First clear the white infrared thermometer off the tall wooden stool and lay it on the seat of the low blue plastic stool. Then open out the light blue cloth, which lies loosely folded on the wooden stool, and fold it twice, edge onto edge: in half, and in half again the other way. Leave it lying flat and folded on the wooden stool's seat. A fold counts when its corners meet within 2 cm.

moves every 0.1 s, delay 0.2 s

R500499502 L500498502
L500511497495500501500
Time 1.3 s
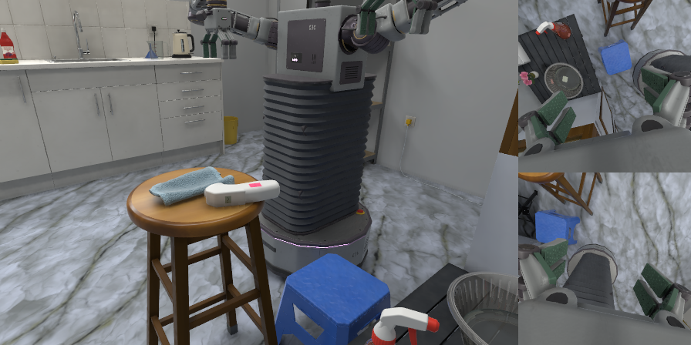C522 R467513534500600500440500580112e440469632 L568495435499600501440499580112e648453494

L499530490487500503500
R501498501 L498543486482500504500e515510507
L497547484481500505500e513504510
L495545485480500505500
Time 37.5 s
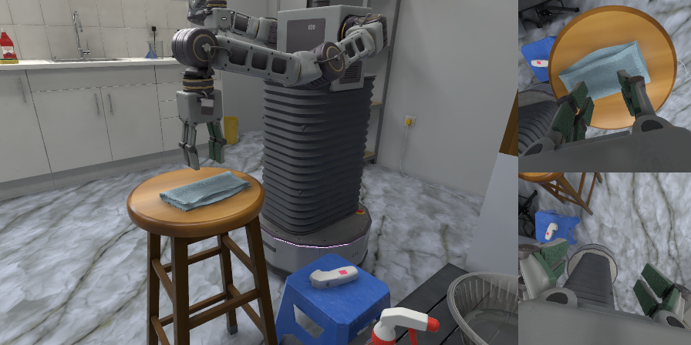C522 R467513534500600500440500580112e440469632 L467559424501600500424501435052e544514488

hold
L501517501500498501500
L502534501500496500500
L503535503500497500500
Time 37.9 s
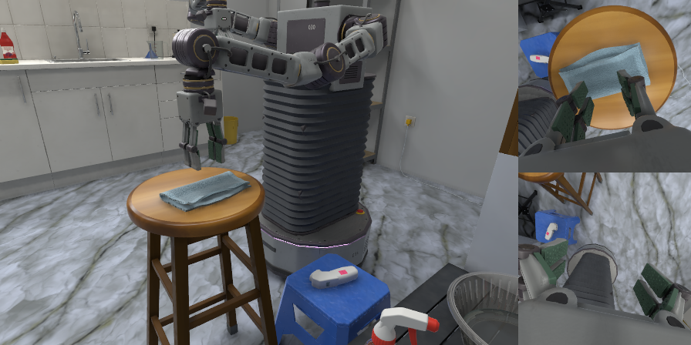C522 R467513534500600500440500580112e440469632 L467559425501600501426501433052e544514488

L502523503
L502516502
L502514502
L502508502
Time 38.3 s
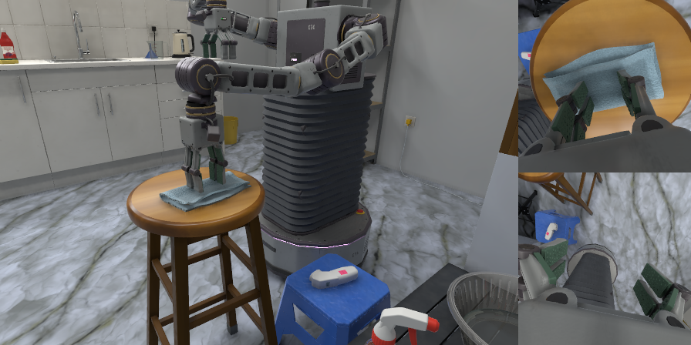C522 R467513534500600500440500580112e440469632 L467574424500600501428501430052e544519490

hold
L502503503
hold
hold
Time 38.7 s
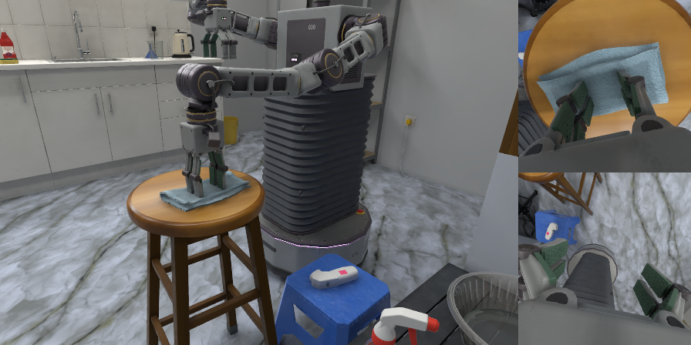C522 R467512535500600500440500580112e440469632 L467575424500600500428500430052e544519490

L502503503500500499490
L502503503500500499490
L502502503500500500490
hold
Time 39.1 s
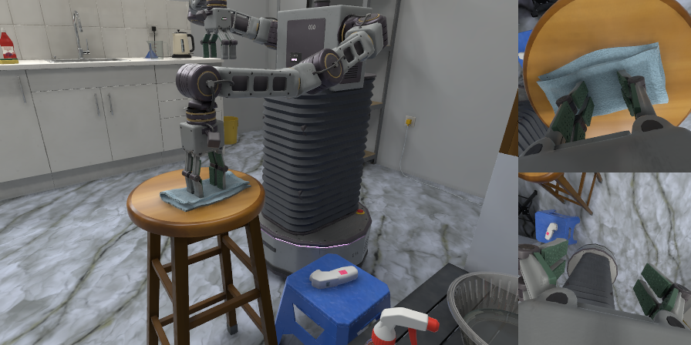C522 R467513535500600500440500580112e440469632 L467575424500600500428501430052e544518490

hold
hold
L502503503500500499490
L503503503500500499490
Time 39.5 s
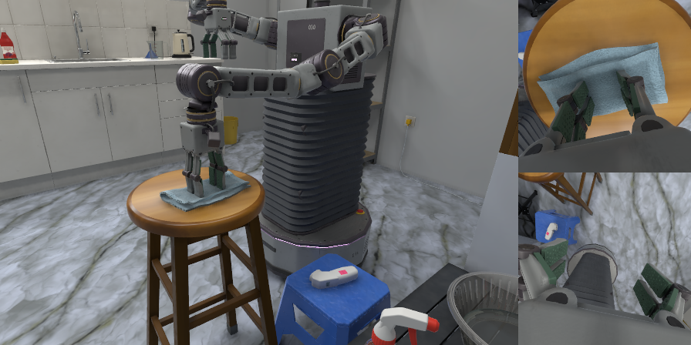C522 R467513534500600500440500580112e440469632 L467575424500600500428500430046e544519490

L503503503500500500490
L503504502501500500490
L502503502501500499490
L502504503500500499490
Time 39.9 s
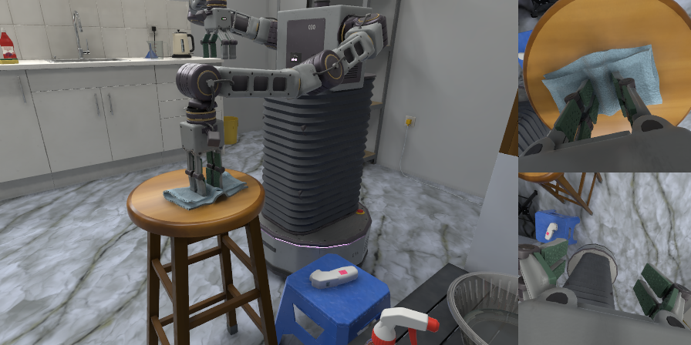C522 R467513535500600500440500580112e440469632 L467575424500600500428500430032e544519490

L503503503500500500490
L503503503500500500490
L503503503500500500492
L503503503500500499493
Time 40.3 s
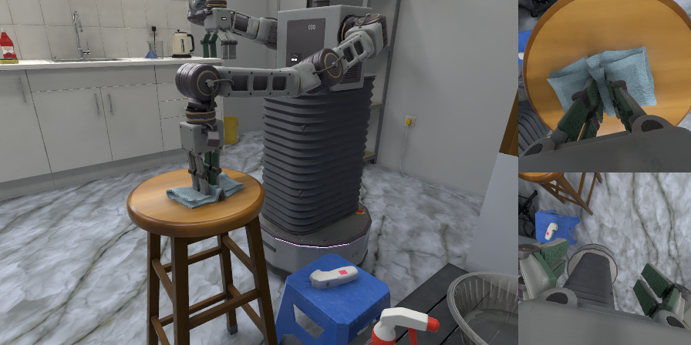C522 R467513535500600500440500580112e440469632 L467575424500600500428500430015e544518490

L503504503501500499493
L503504503500500499494
L503503503500500500494
L503503503500500500494
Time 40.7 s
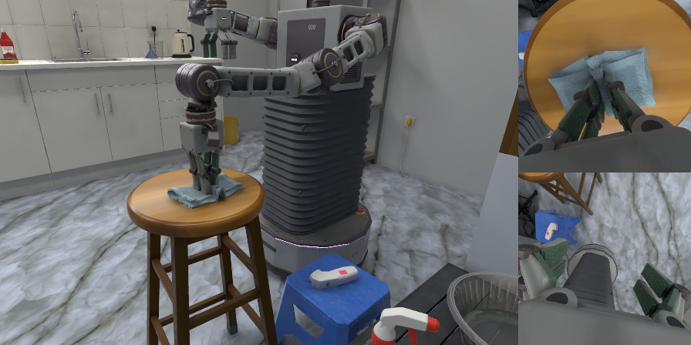C522 R467513535500600500440500580112e440469632 L467575424500600500428500430012e544518490

hold
hold
L502491503
L502478502
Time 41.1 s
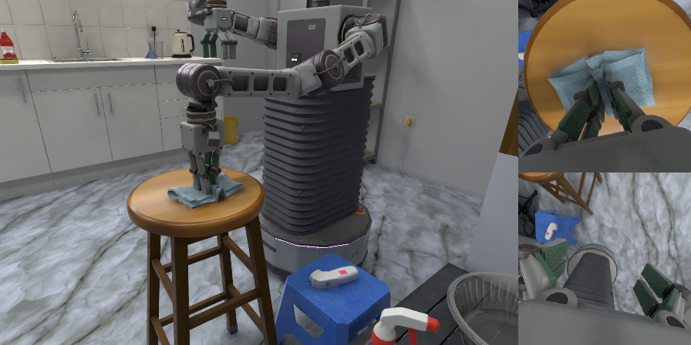C522 R467513535500600500440500580112e440469632 L467575424500600500428500430012e544519490

L498469500
L494466498500500501500
L486469494495500505500
L477472489490500509500
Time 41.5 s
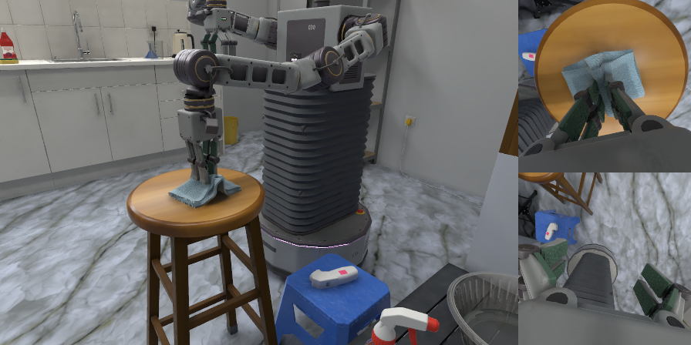C522 R467513534500600500440500580112e440469632 L466566424500600500428500430012e544517490

L471476485488500512500
L471478484488500512500
L483486490492500507500
hold
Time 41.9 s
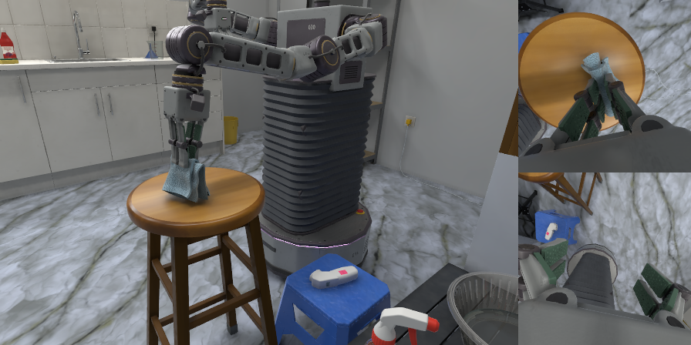C522 R467513534500600500440500580112e440469632 L454555417485598486430480431012e540509490

L500498502
hold
hold
hold
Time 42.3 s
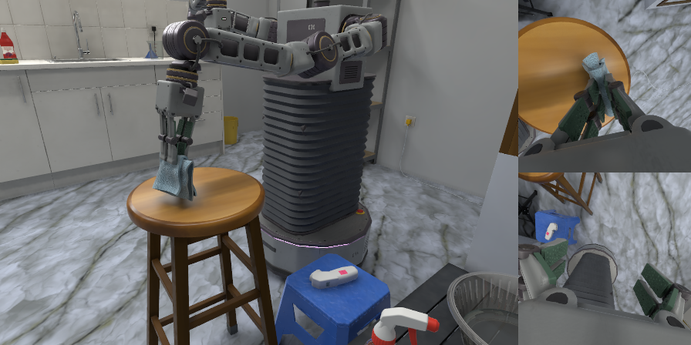C522 R467513534500600500440500580112e440469632 L452554416483597483430476432012e539507491

L503498503500500501500
hold
hold
hold
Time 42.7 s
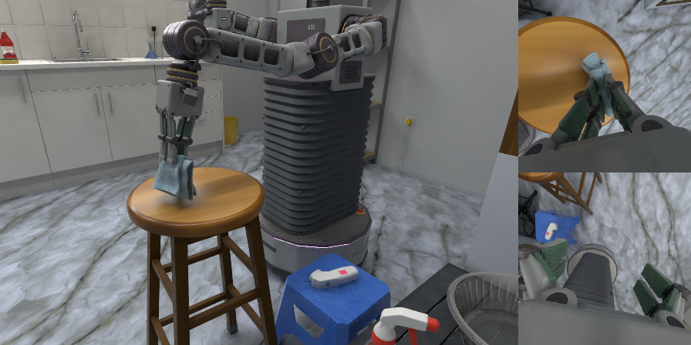C522 R467513534500600500440500580112e440469632 L452554416483597483431476432012e539508491

hold
hold
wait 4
L503499504498500502500
L505501506496500503500e516527494
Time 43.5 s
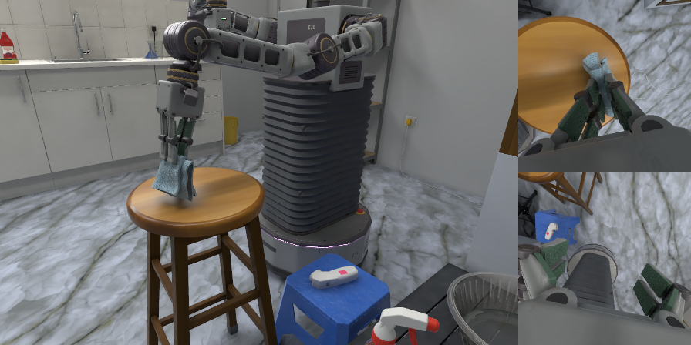C522 R467513534500600500440500580112e440469632 L452554416483597483431476432012e540508491

L507503506496500504500e519530494
L506502506496501504500
L506502506496501504500
L505501506496500504500
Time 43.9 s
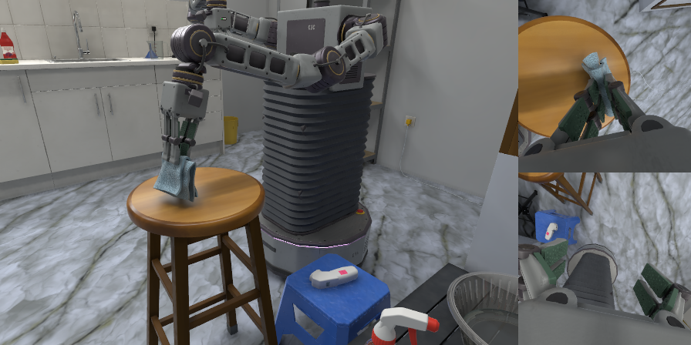C522 R467513534500600500440500580112e440469632 L454555417479596479432471433011e546518488

L507503509496500505500
L512506513495500505500
L516510517495500505500
L519511519495500505500
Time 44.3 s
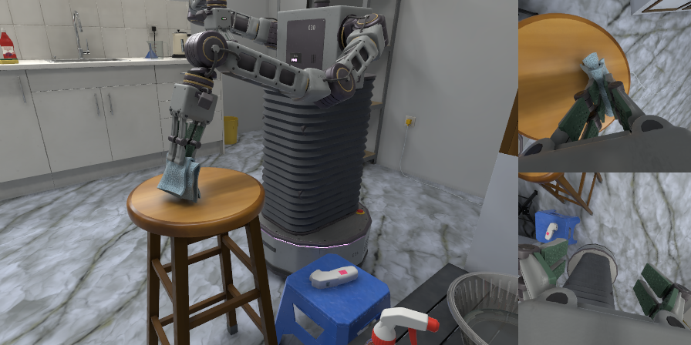C522 R467513534500600500440500580112e440469632 L457557420472592473434461436011e557534488

L521513522495500504500
L521516522495500505500
L520517521495501505500
L519517520495501505500
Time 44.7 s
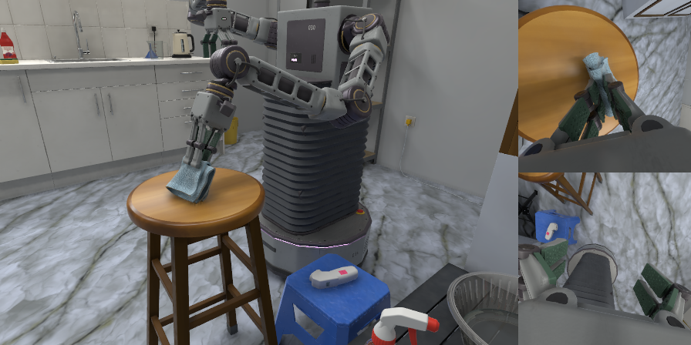C522 R467513534500600500440500580112e440469632 L464562427466588467437452439011e569545490

L518515519494500506500e535519510
L517514518494500506500
L516512517494500506519
L510507512
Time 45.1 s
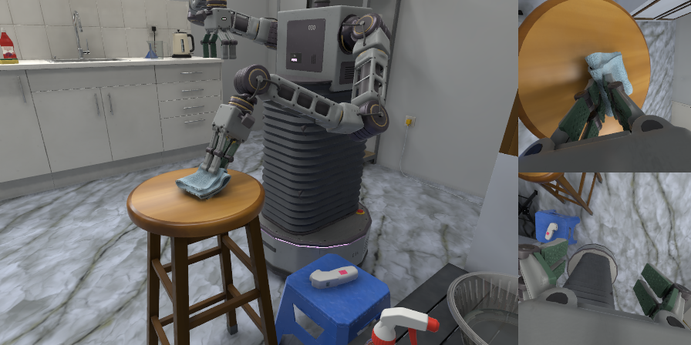C522 R467513534500600500440500580112e440469632 L472569435459582460441442443011e585556495

hold
L500498501500500500500
L501497501
L506488506
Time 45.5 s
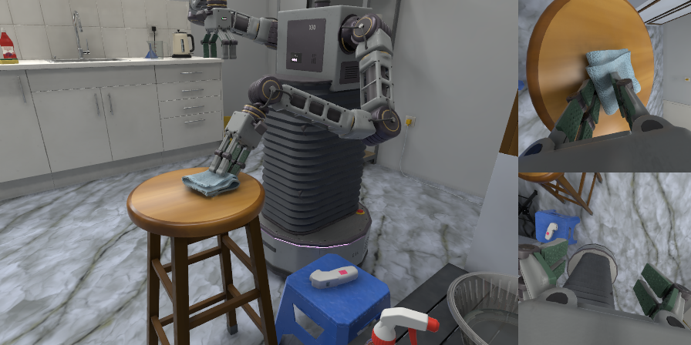C522 R467513534500600500440500580112e440469632 L477573440454577456445436446030e594560498

L511477511
L508475509504500496500
L502480503508500491503
L495484496512500488500
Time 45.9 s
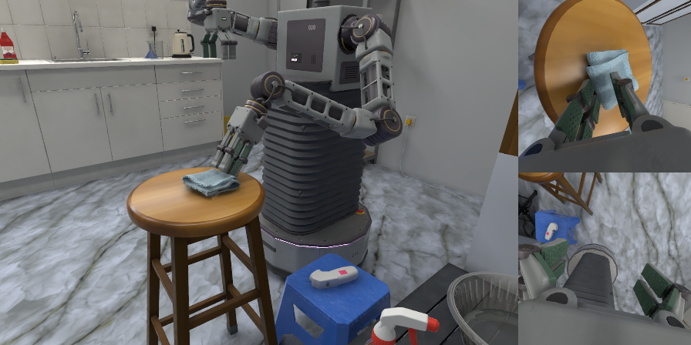C522 R467513534500600500440500580112e440469632 L480567442455578456445437446030e594559497

L492487493514500486500
L491487492514500486500
L492486492513499486500
L492487492513499487500
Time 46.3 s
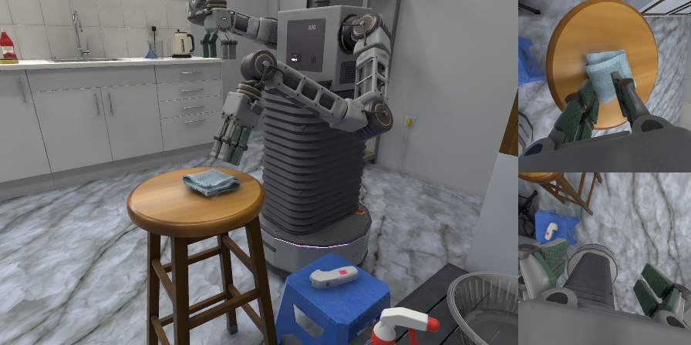C522 R467513534500600500440500580112e440469632 L478563441467589469436455438033e583553493

L492487492513500487503
L493489493511500488500
L493490494510500490500
L494490495509499491500
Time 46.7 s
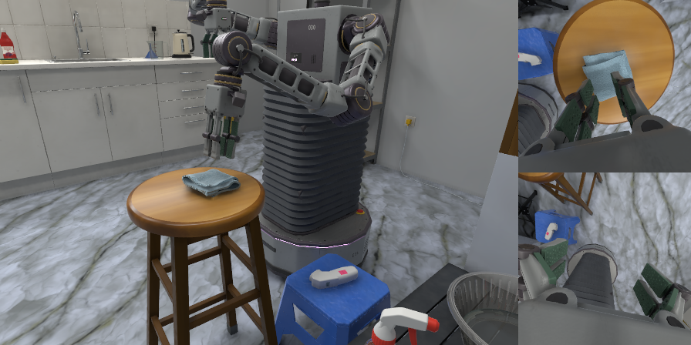C522 R467513534500600500440500580112e440469632 L474557436489599490429485431036e561536488

L497492498505500494500
hold
L501498501500500500500
hold
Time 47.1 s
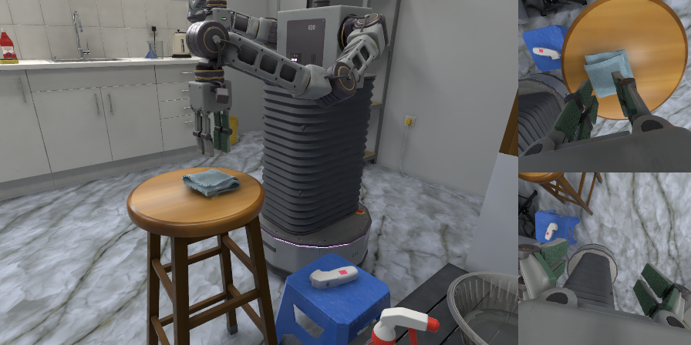C522 R467513534500600500440500580112e440469632 L471555434500600500428501430036e553526487

hold
hold
hold
L500499501
L499499501
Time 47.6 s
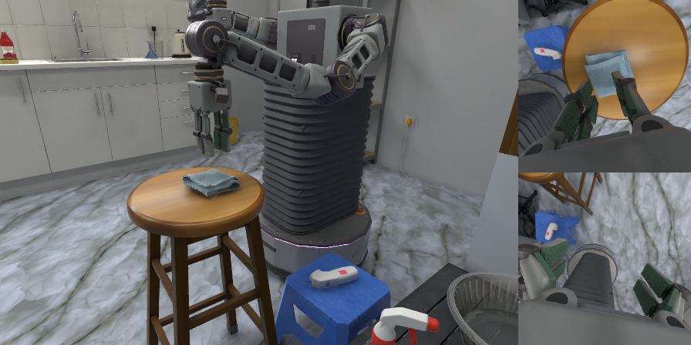C522 R467513534500600500440500580112e440469632 L471555434501600501428501430036e552526487

hold
hold
hold
L507489508500500500511
L512481515e511505496
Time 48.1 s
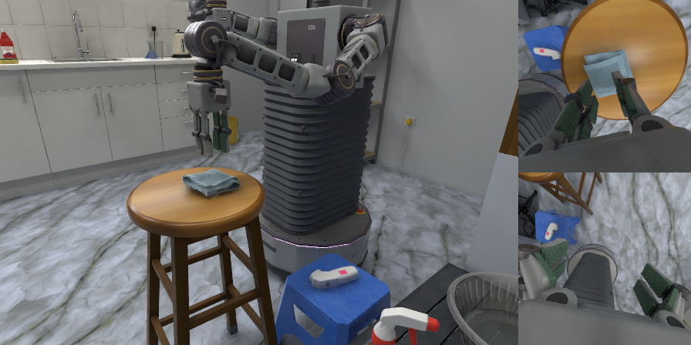C522 R467513534500600500440500580112e440469632 L471555434501600501428501430036e552526487

L514476518499500500522e520498487
L516475519500500500500e529487478
L517473520e533479475
L519471522501499500511e533476477
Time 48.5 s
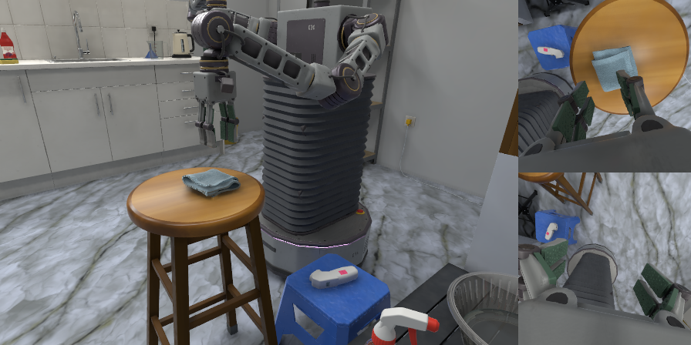C522 R467513534500600500440500580112e440469632 L475549439500600500428500430056e558527485

L521468524e531474480
L517473521e523476485
L509486512
hold
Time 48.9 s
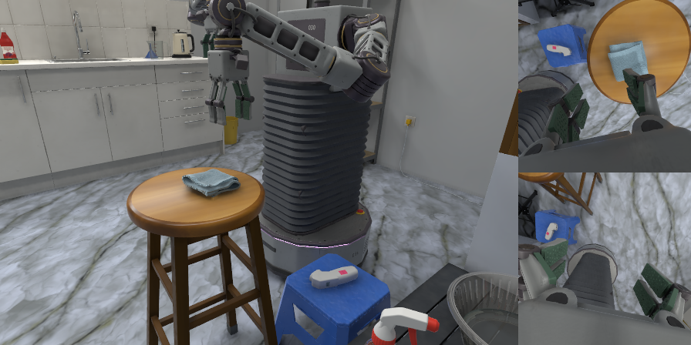C522 R467513534500600500440500580112e440469632 L483538448500600499428499430070e573519475

hold
hold
hold
hold
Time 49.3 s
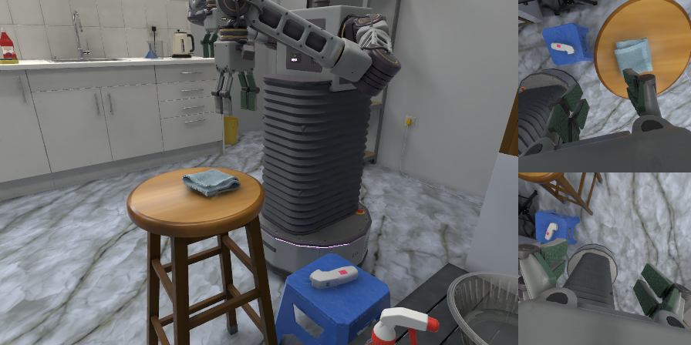C522 R467513534500600500440500580112e440469632 L485535450501600500429500430070e576516473

L501497501
hold
hold
hold
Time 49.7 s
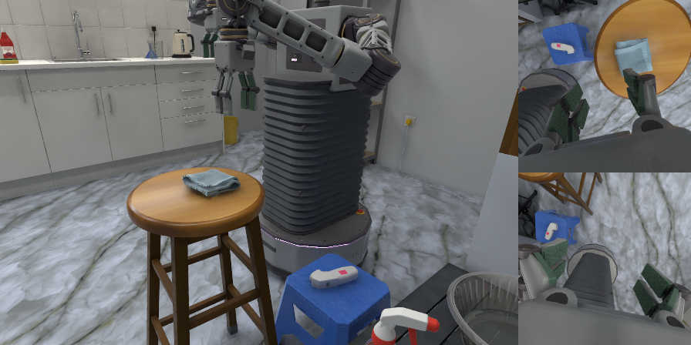C522 R467513534500600500440500580112e440469632 L485534450501600500429501430070e576515473

hold
hold
hold
hold
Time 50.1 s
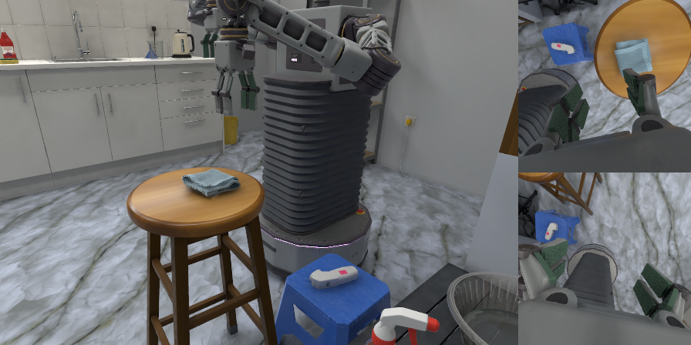C522 R467513534500600500440500580112e440469632 L485534450501600500429501430070e576515473

hold
hold
hold
hold
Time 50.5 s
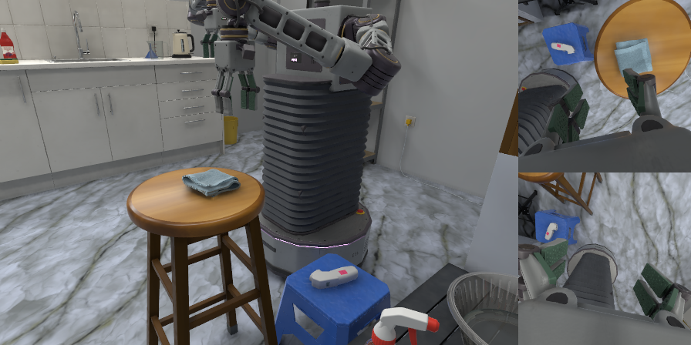C522 R467513534500600500440500580112e440469632 L485534450501600500429501430070e576515473

done
